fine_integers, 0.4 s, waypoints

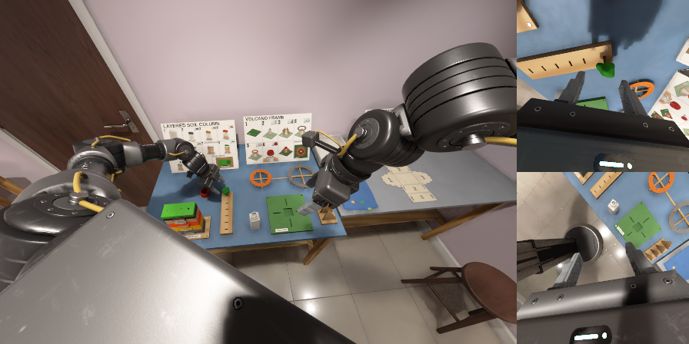R 372 35 482, -3 33 -94, 100 8 0, 74. L 476 448 123, 21 -27 -94, 97 20 16, 59. Base. Head 28 50. Camera 118 37 840, 57 30 -77, 47 -88 0
37239,3519,48221,-19481,-21145,-3290,7405,47554,44777,12320,17884,21471,-1049,5942,0,0,0,4869,8713

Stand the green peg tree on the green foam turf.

37273,3459,48225,-19420,-21062,-3347,7405,48607,44542,11187,16572,22631,-1280,5942,102,0,-7,4863,8713
